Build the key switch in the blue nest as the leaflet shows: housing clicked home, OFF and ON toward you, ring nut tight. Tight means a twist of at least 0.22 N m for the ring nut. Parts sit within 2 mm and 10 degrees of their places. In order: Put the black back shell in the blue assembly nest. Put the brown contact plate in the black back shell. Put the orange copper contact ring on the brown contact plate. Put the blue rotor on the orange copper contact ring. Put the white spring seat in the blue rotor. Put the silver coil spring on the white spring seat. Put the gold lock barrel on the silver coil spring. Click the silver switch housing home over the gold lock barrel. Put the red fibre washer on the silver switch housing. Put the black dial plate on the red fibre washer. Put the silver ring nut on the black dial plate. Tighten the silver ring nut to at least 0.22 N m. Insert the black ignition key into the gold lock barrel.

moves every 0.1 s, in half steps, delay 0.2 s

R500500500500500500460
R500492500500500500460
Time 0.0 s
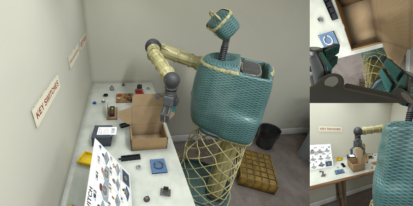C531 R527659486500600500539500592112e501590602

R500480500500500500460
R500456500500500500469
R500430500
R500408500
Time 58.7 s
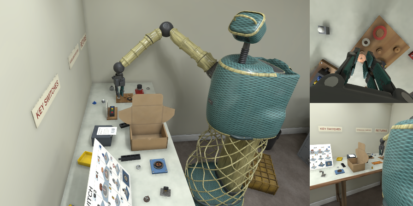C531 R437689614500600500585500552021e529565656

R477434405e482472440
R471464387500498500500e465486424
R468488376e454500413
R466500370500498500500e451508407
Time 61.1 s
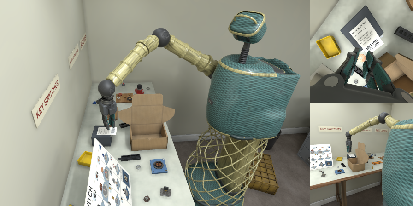C531 R448671474499600501579500562021e515561559

R617498437500496498500e538464461
R617500437e538470459
R617500437500498498500e543472454
R617500437e545474452
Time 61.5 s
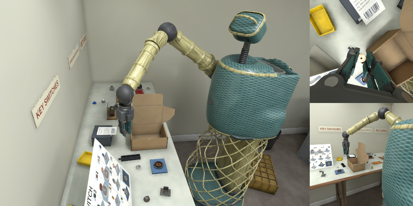C531 R474671460499600501577500564021e524553550

R617502437498498500500e543478450
R610522440e537490445
R597542447500498498500
R574568459500498498500e513526443
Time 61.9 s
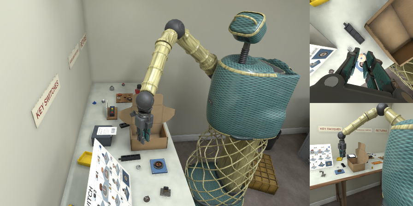C531 R499672447499600500576501564021e534548539

R553588471e482550462
R530588485498498498500e462562478
R511576493e456562494
R502554498e468544497
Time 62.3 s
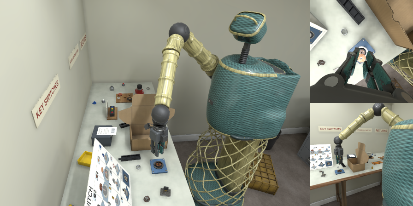C531 R513688439500600501576500565021e532557530

R502532500e484524496
R500512500e496508498
Re500502500
R500500502
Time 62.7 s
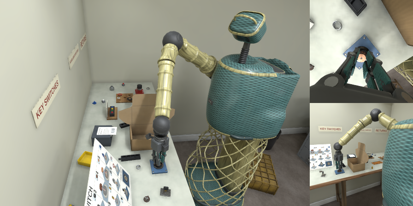C531 R514698438501600500575500566021e528563529

hold
hold
hold
R502500500
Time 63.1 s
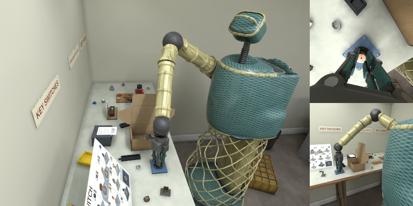C531 R514698438500600500575500566021e528563529

R502502500
R502506500
R500508500
R500508500
R500508500
R502506500
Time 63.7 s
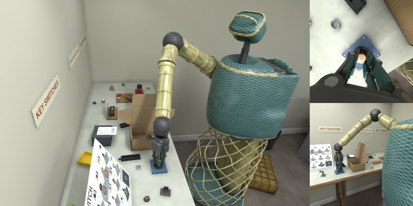C531 R514700438501600500575500566021e528564528

R502504500
hold
R500500500500498502509
hold
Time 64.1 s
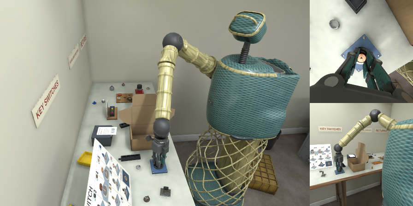C531 R514701439501600500575500566021e528564528

R500500500500500500500
hold
hold
hold
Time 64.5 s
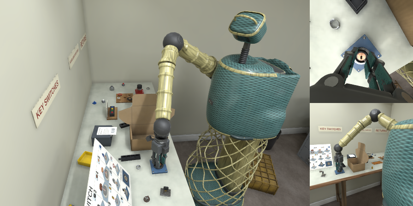C531 R514701439500600500575500566030e528564528

hold
R500488500
R500472500500500500526e501488512
R500448502e502476522
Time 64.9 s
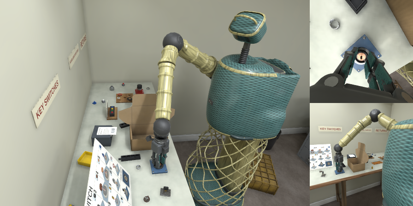C531 R514700439500600500575500566030e528564528

R493430505e505466529
R477410510502498500500e504458541
R460400518e499462552
R433412530500498500500e488474559
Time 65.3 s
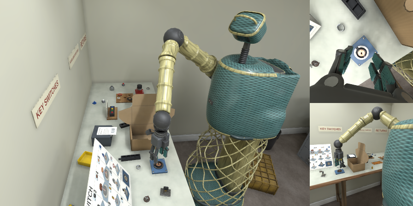C531 R512686439500600500575500567056e529557534

R412438542500498500500e476492560
R393468550502496500500e465510555
R384488553e459524550
R380500555502498500500e457532546
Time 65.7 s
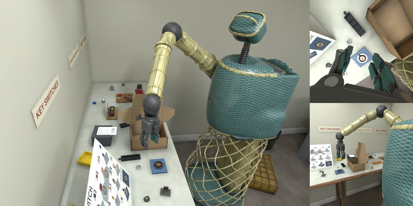C531 R495671448499600501573500568056e525554547

R378500557502498502500e462534543
R380500555500496502500e464534539
R382500555500496502500e465538535
R380500555502498502500e467540529
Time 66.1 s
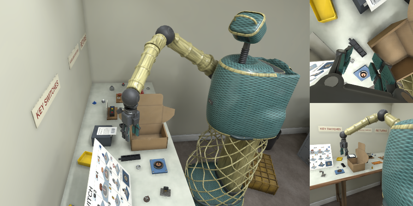C531 R472671458500600501572499569056e518560554

R380500555502498502500e470544523
R380500555502496502500e472546519
R382500557502496504500e472548515
R385500563500496504500e472548521
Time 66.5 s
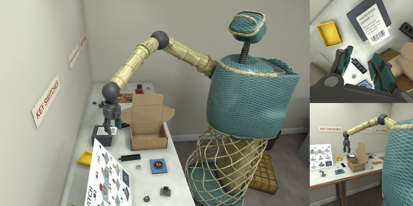C531 R446671470499600502570499571056e510569561

R391500572e476544524
R401498585502496502500e479538530
R412498596e480530538
R427498608502496502500e485518555
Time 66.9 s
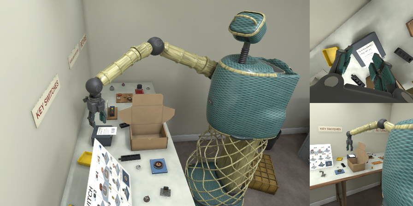C531 R422672486498600502569500573056e504579566

R441500617e492504568
R456498624500498502500e495494578
R468498628502496502500e498490586
R474498628502496502500e502488589
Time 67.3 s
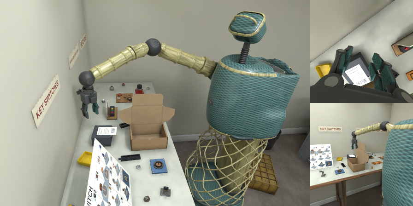C531 R406672513498600503567500575056e500584581

R478498628e506488587
R478498630502498502500e506492585
R478500630e508498583
R478498628502496500500e509502577
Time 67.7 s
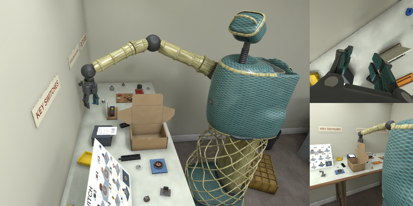C531 R401671541496600503565500576056e501581600

R476498628e509506571
R476498630e509510569
R478502628500498500500e510512565
R478514624e508518559
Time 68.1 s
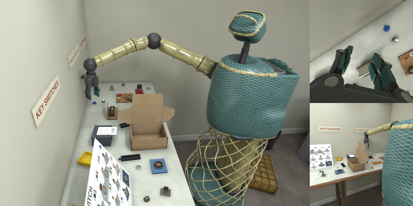C531 R396671566496600504563500577056e502582613

R479530617e505528553
R481558595502500500500e500540538
R483578569e494550524
R488582539e489548509
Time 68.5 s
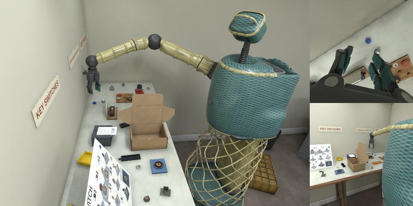C531 R392676592496600503563500578056e504586626

R494574518e490540501
R497552506
R500530502
R500512498
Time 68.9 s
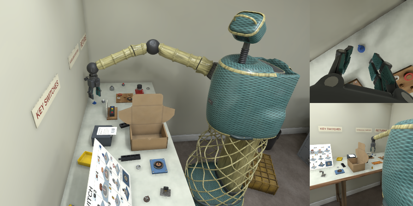C531 R389694600496600504563500578056e501598629

hold
hold
hold
hold
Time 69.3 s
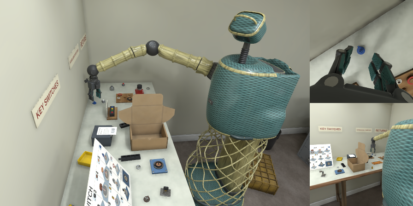C531 R389696600496600504563500578056e501599628

R500498500500492502500
R500498500502482502500
R500498502504468504500
R500498502503454506500
R498496502501452506500e508502525
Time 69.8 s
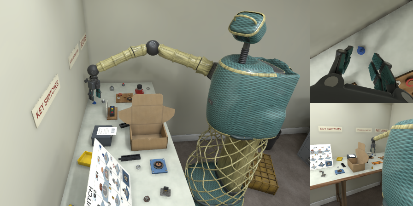C531 R389696600494600504555500583056e502598630

R500498500502456504500
R498498500502468504500
R500498500500480502500
hold
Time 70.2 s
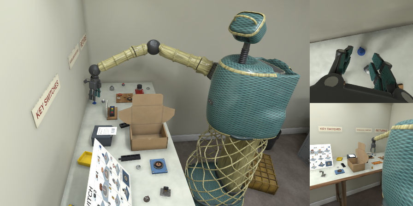C531 R389695600489599503527500596056e503598633

R500500500500498500500
hold
hold
R502498498
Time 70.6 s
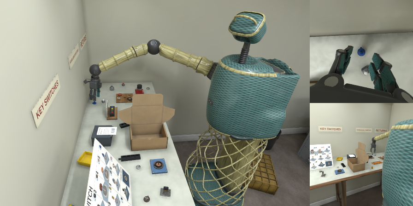C531 R389695601488599502518500598056e503598634

hold
hold
hold
R500512500500500500484
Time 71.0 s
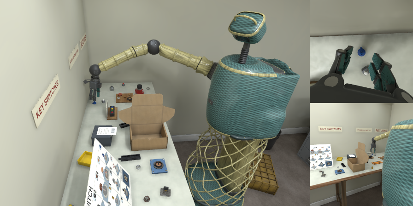C531 R389695600488599502519500598056e503598634

R498524502
R498536502
R496538500
R496532500e496524500
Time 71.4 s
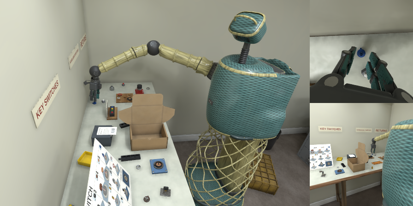C531 R388700601488599502519500598040e502601634

R498524500
R500514500
hold
hold
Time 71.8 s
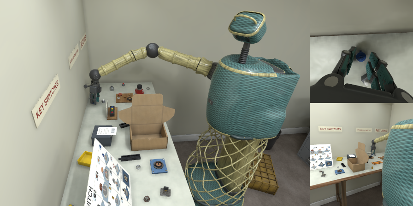C531 R388706601488599502519500598040e501605633

R502498498500498500483
hold
R500498500
hold
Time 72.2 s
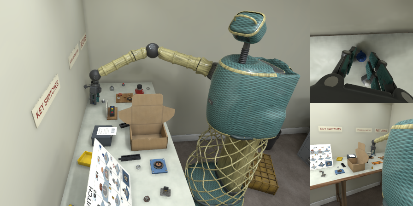C531 R388706601488599502518500598023e501605633

hold
hold
R502500498502500500517
hold
hold
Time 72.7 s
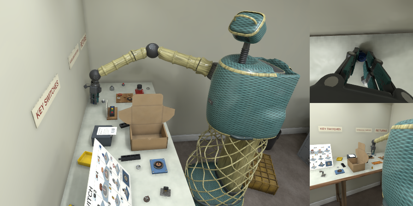C531 R388706601488599502518500598023e501605633

R500498500
R500492500500500502517
R502482498
R504468498
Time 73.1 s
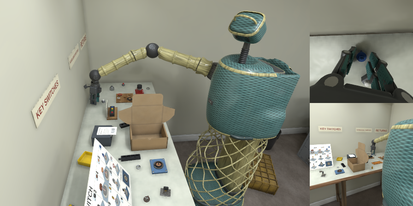C531 R388705601488599503518500598052e501604633

R506456499
R506456499
R504466498
R502480498
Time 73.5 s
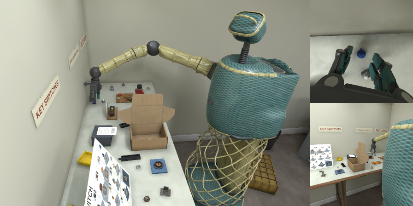C531 R389698601487599502518500598057e503599634

hold
hold
hold
hold
hold
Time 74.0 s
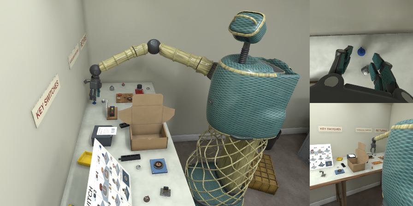C531 R389695601487599502518500598057e503598635

R498512500500502500483
R496526502500504500500e492524497
R494536501
R496540502500502500500
R496532500
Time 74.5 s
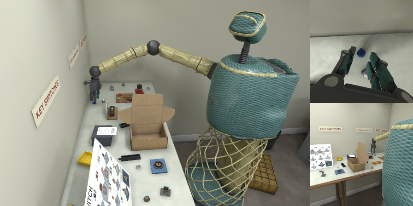C531 R388700601488599503519500598040e502601634

R498524500
R500512500500500500500
hold
hold
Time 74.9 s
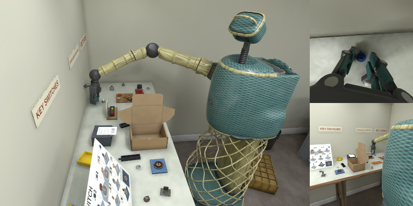C531 R387706601488599503520500598040e501604633

R500498498500500500483
hold
hold
hold
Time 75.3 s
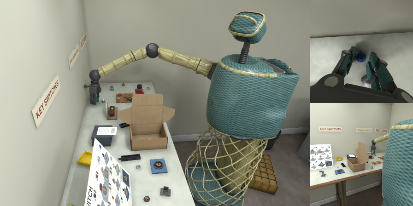C531 R387706601488599503520500598035e501605632

hold
hold
R500500500500500500517
hold
hold
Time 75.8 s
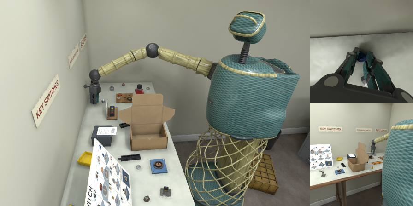C531 R387705601488599502520500598024e501605632

R502500498
R502494498500500500517
R502482498
R504468498
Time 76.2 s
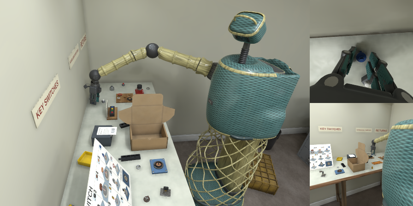C531 R387706601488599502520500598052e501605633

R506456499
R506454499
R504466498e507484509
R502482498e503494506
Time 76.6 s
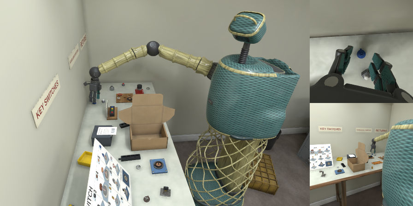C531 R388698601488599502520500598057e503599634

R502494498e502500504
R500498498
hold
hold
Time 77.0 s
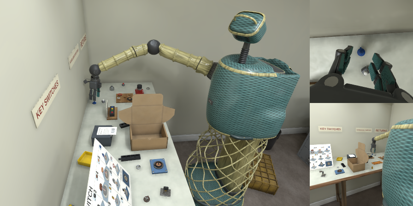C531 R388695601488599502520500598057e503599635

hold
hold
R500512498500498500483
R498524498
R496536500500498500500
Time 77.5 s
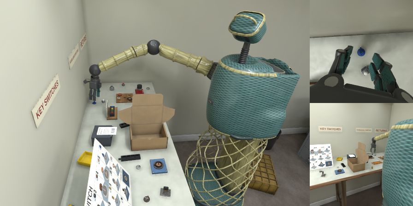C531 R388696601488599502519500598057e503599635

R494538501
R496534502
R498524500
R498512498
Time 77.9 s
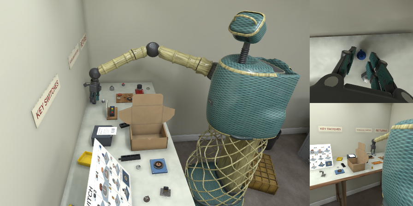C531 R387704601488599502519500598040e501604633

hold
hold
R502498500500500500483
hold
hold
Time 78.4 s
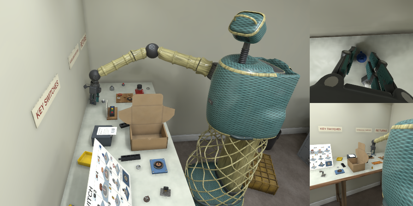C531 R387706601488599502519500598040e501605632

hold
hold
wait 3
R500498500502500500517
hold
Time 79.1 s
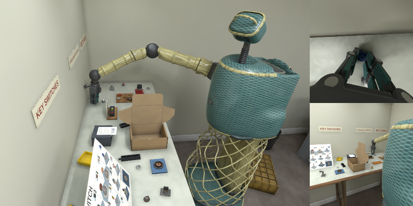C531 R387706601488599502519500598023e501605632

hold
hold
R502494498500500500517
R502484498
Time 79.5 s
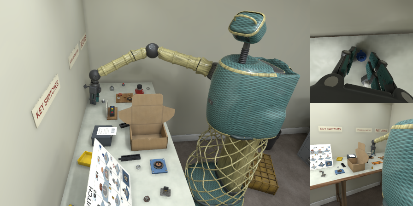C531 R387706601488599503519500598040e501605632

R504470498
R506454499
R506454499e513478515
R504466498e509486511
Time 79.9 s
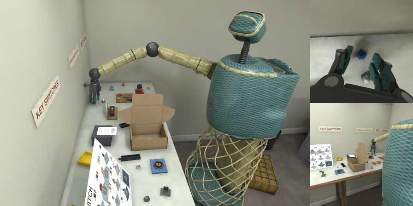C531 R388700601488599503519500598057e502601633

R502482500
hold
hold
hold
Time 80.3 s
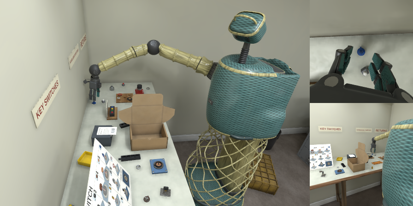C531 R388695601488599503519500598057e503599634

hold
hold
R498504498498494498483
R496510500498490496500
R494518501499484492500
